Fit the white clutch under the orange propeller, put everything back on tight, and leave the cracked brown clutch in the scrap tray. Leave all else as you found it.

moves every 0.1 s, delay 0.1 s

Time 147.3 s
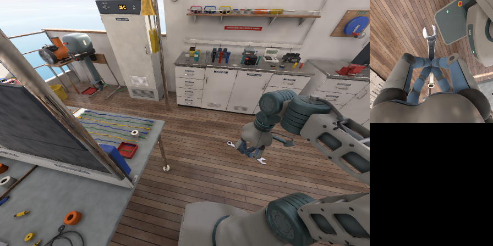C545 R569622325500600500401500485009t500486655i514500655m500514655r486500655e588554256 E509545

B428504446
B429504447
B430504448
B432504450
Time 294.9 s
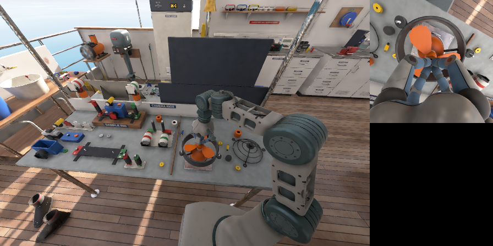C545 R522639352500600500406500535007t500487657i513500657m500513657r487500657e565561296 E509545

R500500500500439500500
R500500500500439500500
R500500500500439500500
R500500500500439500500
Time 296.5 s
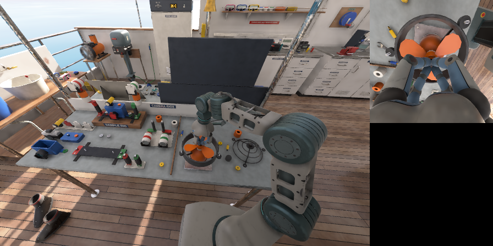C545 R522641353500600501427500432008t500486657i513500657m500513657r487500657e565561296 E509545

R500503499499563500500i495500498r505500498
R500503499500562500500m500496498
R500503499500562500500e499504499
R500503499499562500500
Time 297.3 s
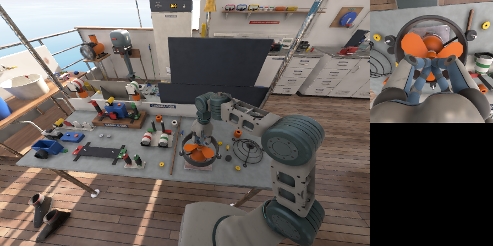C545 R522641353500600501449500586005t500488656i512500657m500511656r488500656e564562296 E509545

R500504499499562501500
R500504499500562500500
R499504499500562500500t500501500m500495498r503500499
R499504499500562500500
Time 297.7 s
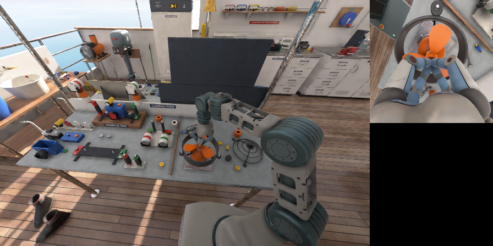C545 R522642353500600501535499594004t500488656i512500657m500512656r489500656e564563295 E509545

R500504499499562501500e500505500
R499504499499562501500e500506499
R499504499500562500500e499504498
R499504499500562500500e498503499
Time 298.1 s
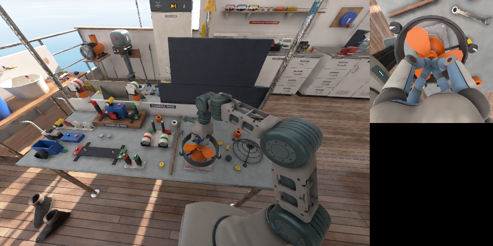C545 R522641353500600500595500531005t500488657i512500657m500511656r489500656e564564295 E509545

R499504499500558500500e499503498
R499504499499537500500
R499504499499515500500
hold
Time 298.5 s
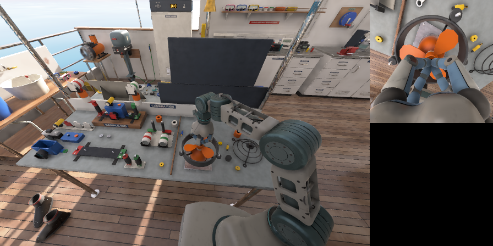C545 R522642353500600500591500458005t500488657i512500657m500511656r489500656e564565295 E509545

Ri495501497r504500498
R499503499
R499498499
R499494499500496500500
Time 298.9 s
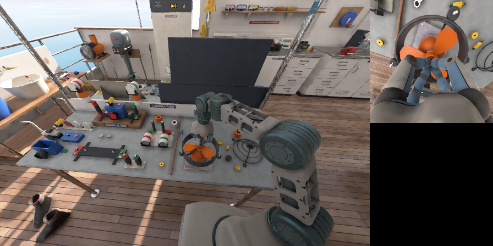C545 R522641353500600500590500456005t500488657i511500656m500511656r489500656e564565295 E509545

R500495499500476500500t500502499i496500498m500496498
R501497500500453500500t500499501i502500501m500502501r498500501
R500499501500444500500
R499500500500462500500
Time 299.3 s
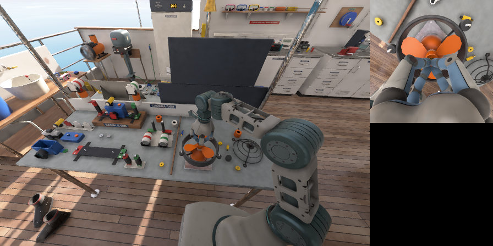C545 R522640353500600500600500499007t500487657i512500657m500512657r488500657e564564294 E509545

hold
R500500500500498500500
hold
hold
R500500500500489500500
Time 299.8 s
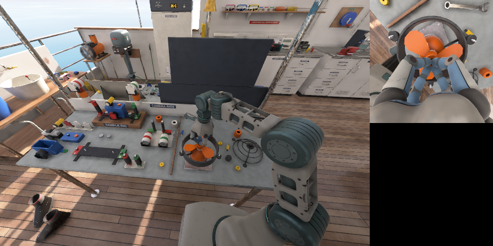C545 R522640353500600500598500522008t500486658i513500657m500513657r487500657e564563295 E509545

R500500500500475500500
R500500500500459500500
R501500500500446500500
R500500500500440500500
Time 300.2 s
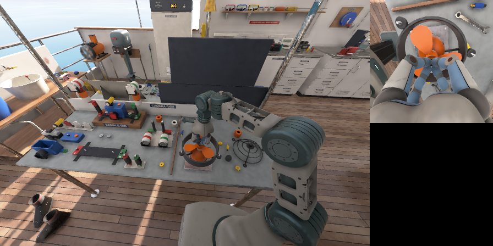C545 R522640353500600500579500562008t500486658i513500657m500513657r487500657e565563295 E509545

R500500500500439500500
R500500500500439500500e500501500
R500500500500439500500
R500500500500439500500
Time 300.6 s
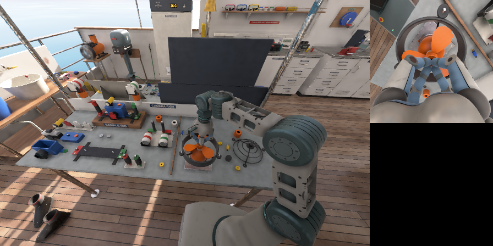C545 R522640352500600500501500600008t500486658i513500657m500513657r487500657e565562295 E509545

R500500501500439500500
R500500500500439499500
R500500500501439499500
R500500500500439500500e500502499
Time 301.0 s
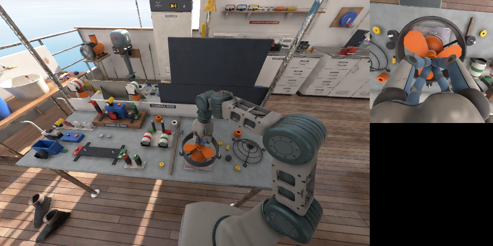C545 R522640353500600500423500563008t500486658i513500657m500513657r487500657e565561296 E509545

R500500500500439500500
R500500499500439500500
R499500500500439500500
R500500500500439500500
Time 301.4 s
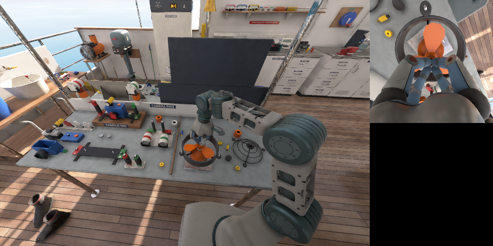C545 R522640353500600500402499480008t500487658i513500657m500513657r487500657e565561296 E509545

R501500500501439500500
R500500500501439500500
R500500500500439499500
R500500500500439499500e499502499
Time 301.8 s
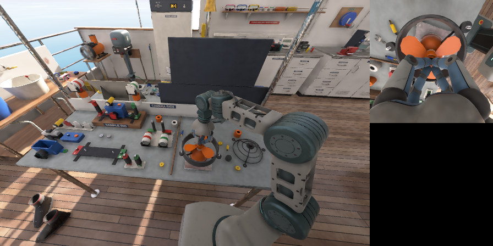C545 R522640353500600500454500411008t500487658i513500657m500513657r487500657e565560296 E509545

R500500500500444500500
R500505499500464500500
R500510500500490500500
R500508500500522500500
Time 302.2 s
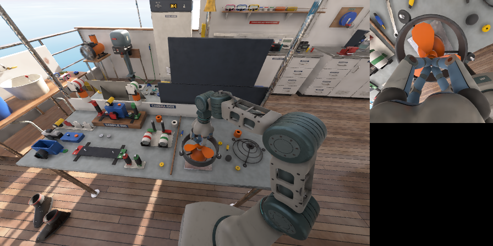C545 R522641353500600500517500402008t500487658i513500657m500513657r487500657e565560296 E509545

R500504500500548500500
R500504500500560500500
R500503499500562500500
R500503499500562500500t500501499e499504499
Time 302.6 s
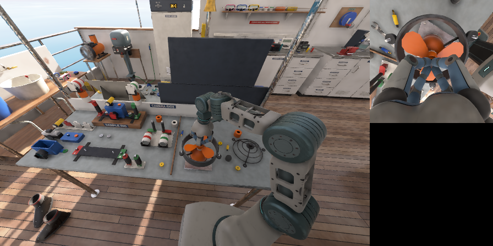C545 R522642353500600501453500412008t500486658i513500657m500513657r487500657e565560296 E509545

R500504499499562500500i499500501m500499500
R500503499499562501500
R500503499499562501500t500502500
R500503499500562500500r501500500
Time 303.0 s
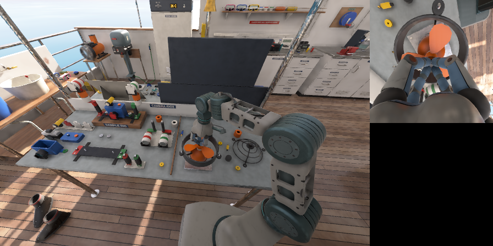C545 R522642353500600500402500481009t500486657i514500658m500513658r486500657e565561296 E509545

R499503499499562500500e499505499
R499503499499562500500t500503499
R500503499499562500500
R499503500500562500500i498500499r502500499
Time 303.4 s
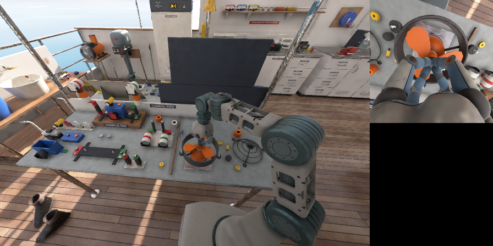C545 R522642353500600500424500565009t500486658i513500658m500514658r485500658e564562296 E509545

R499503499500562500500r503500499
R499503499500562501500m500498500
R500503500499562501500e501504499
R500502499499562500500i499500499m500497499r504500499
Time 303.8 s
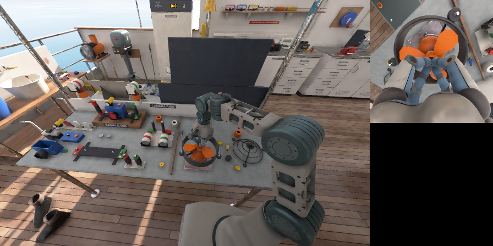C545 R522642353500600501502499600009t500486658i513500658m500515658r485500658e564562296 E509545

R500503499500562500500t500503498m500496498r504500498
R499503499500562500500i498500498
R499502499500562500500r504500498
R499503500499562500500t500503499m500495498e500505499
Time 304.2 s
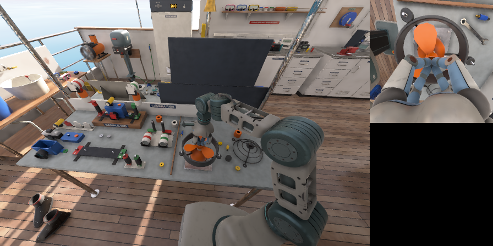C545 R522642353500600501579500561009t500487657i514500658m500515658r486500658e564563295 E509545

R499502499500562501500
R500502499500562501500i497500499
R499503499500558500500m500494498
R499503499499538500500m500494497
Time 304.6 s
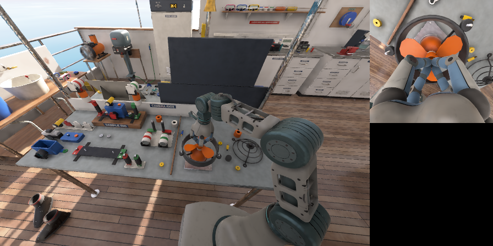C545 R522642353500600500597500477008t500487657i514500658m500515658r487500658e564564295 E509545

R500502499
R500502499500503500500t500502499i495500498m500493497
hold
Rm500493497
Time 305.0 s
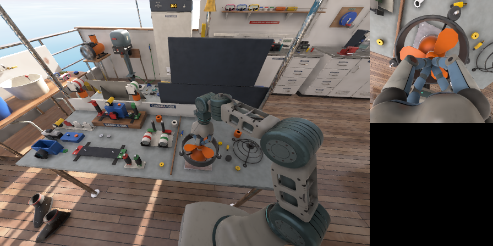C545 R522642353500600501590501456008t500488657i515500658m500514658r487500658e564564295 E509545

R500501500t500495499i500500498m500499497r497500498
R500492499499499500500t500487499i508500498m500507497r489500498
R500483499499495500500t500485500i510500498m500509497r487500499
R500483501500482500500t500492501i509500500m500510500r491500501
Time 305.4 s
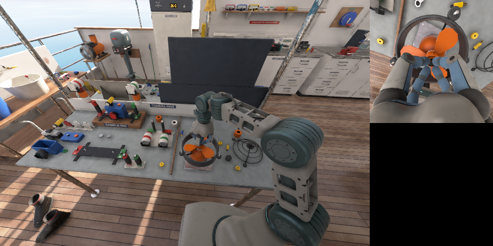C545 R522640352500600500590500457019t500479656i518500656m500517656r481500656e564564295 E509545

R499488503500468500500i505500501m500506502
R498492506500454500500e498503504
R496494509500445500500t500501500
R496495511500442500500
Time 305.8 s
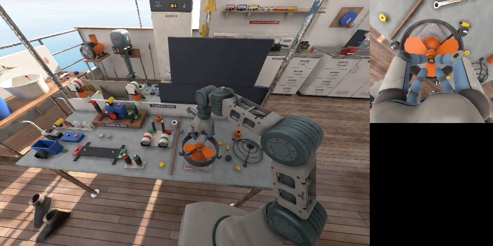C545 R522635354500600500600500509031t500474657i525500657m500525657r475500657e565563296 E509545

R494497515500441500500
R493499518500441500500
R493500520501441500500
R492501522501441500500
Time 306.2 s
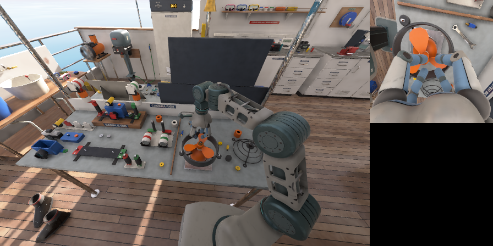C545 R519634361500600500558500581031t500475657i525500657m500525657r474500657e562564302 E509545

R491501523500441500500e489511520
R490503524500441500500e488513523
R491505525501441500500e487512522
R490506526501441500500e487512521
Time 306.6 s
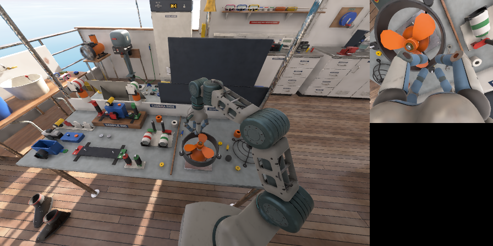C545 R515635371500600500476500597031t500475657i525500657m500525657r474500657e557568310 E509545

R490506526501441500500
R490508526500441500500
R490510525500441500500
R490513524501441500500
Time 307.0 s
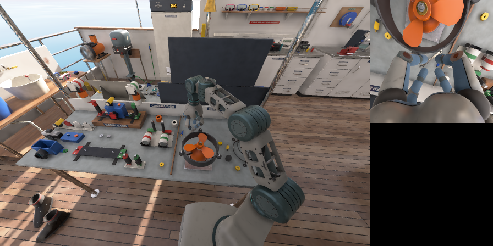C545 R511637382500600499410500544031t500475657i525500657m500525657r475500657e552573321 E509545

R491515523501441500500
R492516521501441500500e487515517
R492518520501441500500
R493519517501441500500
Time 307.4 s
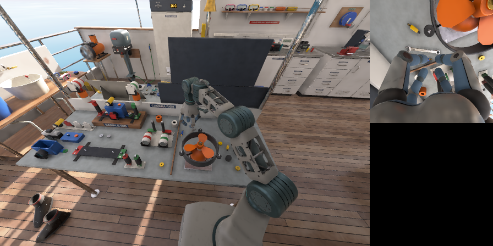C545 R507644391500600499408500460031t500475657i525500657m500525657r475500657e546581329 E509545

R495521515501441500500e491517512
R496521512501441500500e494516508
R497522508501443500500e495514506
R498524505500452500500
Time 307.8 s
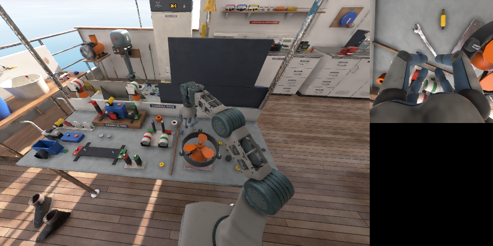C545 R505653397500600500470500405031t500475657i525500657m500525657r475500657e542587335 E509545

R499527502500465500500
R500526501501481501500
R500523499
R500513500
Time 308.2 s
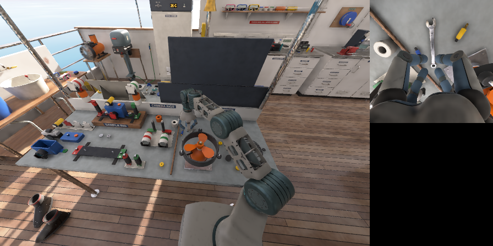C545 R505663398500600500513500401031t500475657i525500657m500525657r475500657e542591336 E509545

R499505500
hold
hold
R501489500
R501479501
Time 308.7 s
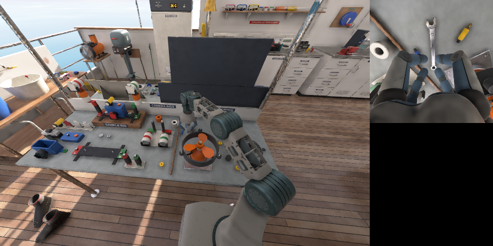C545 R505666398500600500513500401031t500475657i525500657m500525657r475500657e542592336 E509545

R505476503
R509482507
R510497507
R507512505e503509504
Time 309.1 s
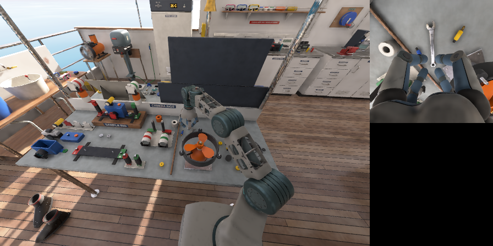C545 R507657400500600501513501401031t500475657i525500657m500525657r475500657e543589337 E509545

R504525502
R501533501
R500537500
R500536500
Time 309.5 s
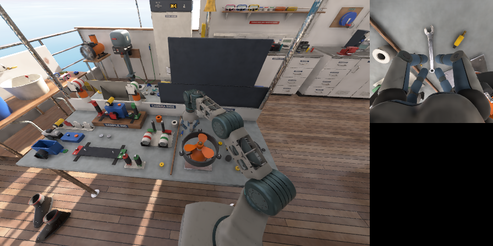C545 R508667401500600500513500401031t500475657i525500657m500525657r475500657e543594338 E509545

R501530500
R500522500500500500500
R500516500
R500512500
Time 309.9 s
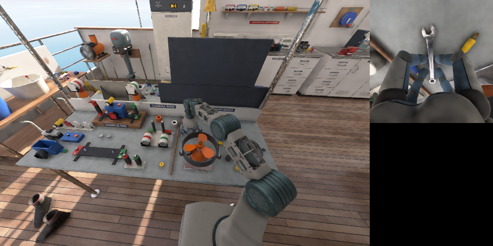C545 R509680401500600500513500401031t500475657i525500657m500525657r475500657e543599339 E509545

R501507500
R500502500
hold
hold
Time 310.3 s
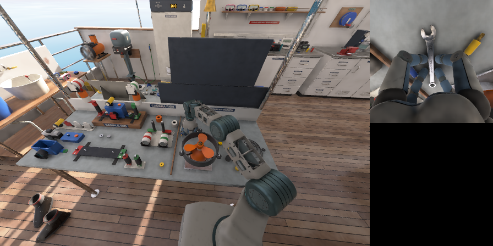C545 R509683401500600500513500401031t500475657i525500657m500525657r475500657e543600340 E509545

R500501500t500504500i496500500m500496500r504500500
R500502500
Rt500504500i496500500m500496500r504500500
Rt500501500i499500500m500499500r502500500
Rt500507497i490500495m500489495r511500495
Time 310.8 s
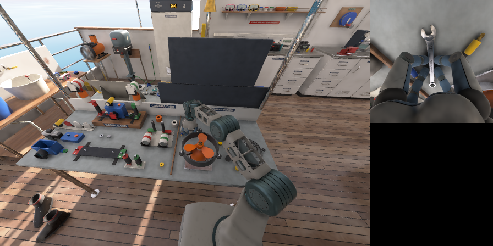C545 R509683401500600500513500401023t500479657i521500657m500521657r478500657e543600340 E509545

Rt500514493i479500489m500479489r521500489
Rt500517491i475500485m500474485r525500485
Ri480500488m500479487r520500488
R500498500i479500487m500478486r521500487e501503499
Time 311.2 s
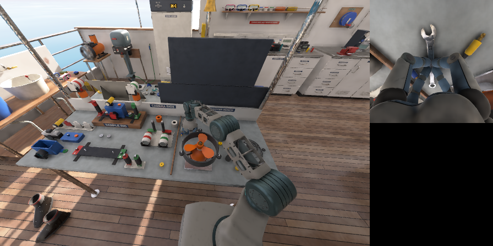C545 R509683401500600500513500401010t500485654i514500654m500514654r486500654e543600340 E509545

R500489500
R500476500m500478487
R499459500
R499447500
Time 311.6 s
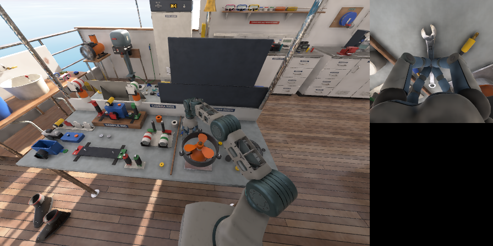C545 R509677401500600500513500401010t500485654i514500654m500514654r486500654e543599339 E509545

R500440500
R501440500
R500448500
R499459500e494480499
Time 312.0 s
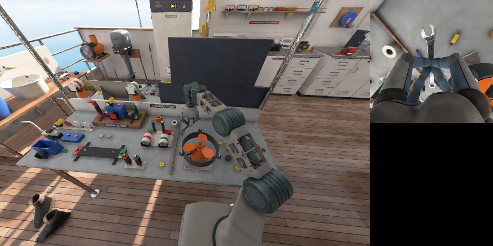C545 R509652401499600501513501401010t500485654i514500654m500514654r486500654e543589337 E509545

R500470500e493481500
R499476499e496489500
R500478498499502500500
R500480495500505500500e497487496
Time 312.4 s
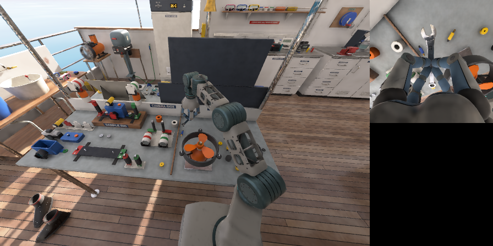C545 R508639401500600500513500401010t500485654i514500654m500514654r486500654e542582337 E509545

R498487485500508500500e499479485
R496494473500509500500e505473476
R495500459500510500500
R493503449500511500500
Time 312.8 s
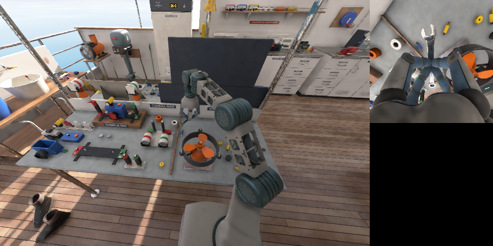C545 R508635393500600500501500400010t500485654i514500654m500514654r486500654e543574331 E509545

R493504441500512500500
R492503437499512500500
R491501435499511500500
R491498436499511500500
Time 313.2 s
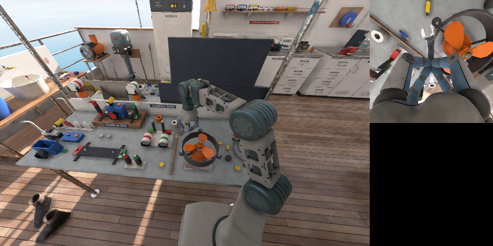C545 R504637368500600501484501401010t500485654i514500654m500514654r486500654e549564314 E509545

R492496441499512500500
R494497449499512500500
R496504465499511500500
R497512480499510500500
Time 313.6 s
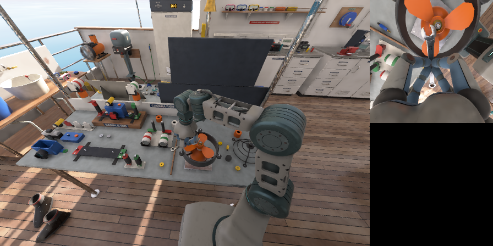C545 R501636344500600501467501405010t500485654i514500654m500514654r486500654e555557299 E509545

R498516492
R499515498
R500509500499500500500
hold
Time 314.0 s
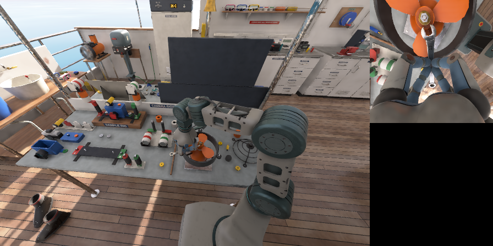C545 R501642341500600500461500408010t500485654i514500654m500514654r486500654e556557298 E509545

hold
hold
R498500508500509500500
R495500517500519500500
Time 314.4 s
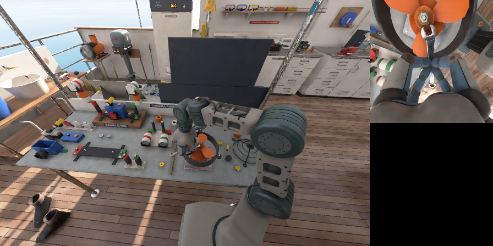C545 R501642341500600500459500409010t500485654i514500654m500514654r486500654e555557298 E509545

R494500521500523500500
R495500519500522500500
R500499511501514500500
R504499505
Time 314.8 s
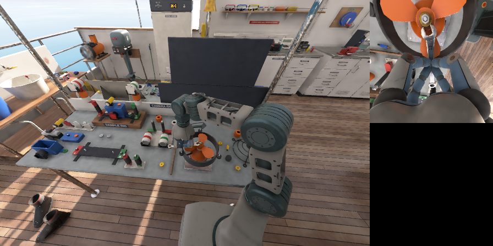C545 R499642349500600499433500426010t500485654i514500654m500514654r486500654e552559303 E509545

R505499504500502501500
R503500507500505501500
R501500512500512500500e499506506
R501500516500519500500
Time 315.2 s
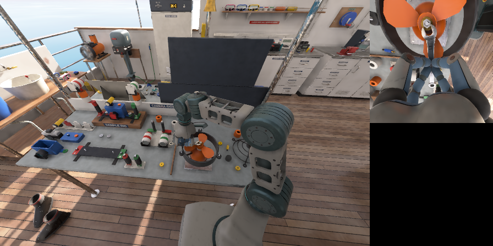C545 R500642351500600500428500431010t500485654i514500654m500514654r486500654e552559304 E509545

R504500517500521500500
R506500515500518500500
R506500508501510500500
R506500502
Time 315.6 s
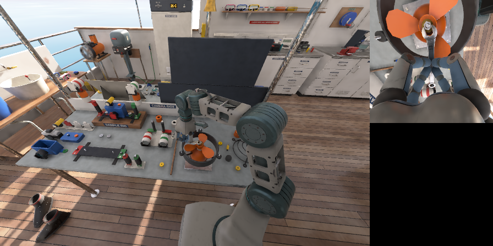C545 R502642358500600500412500453010t500485654i514500654m500514654r486500654e551562307 E509545

R506500499500500500500
R505499499
hold
hold
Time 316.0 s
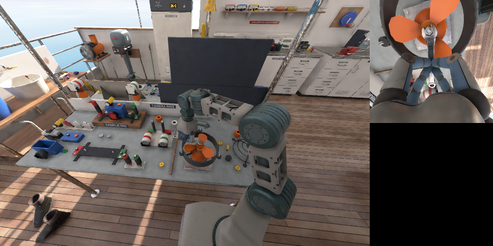C545 R504642358500600500411500454010t500485654i514500654m500514654r486500654e552561306 E509545

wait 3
R500500499
hold
hold
R501500502500505500500
R502500506500511500500
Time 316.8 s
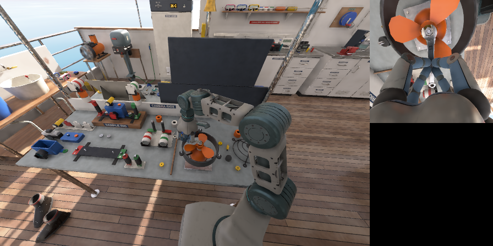C545 R504642358500600500411500454010t500485654i514500654m500514654r486500654e553561306 E509545

R504500509500516499500
R506500511500520500500
R507499512500521500500
R508499512500521500500
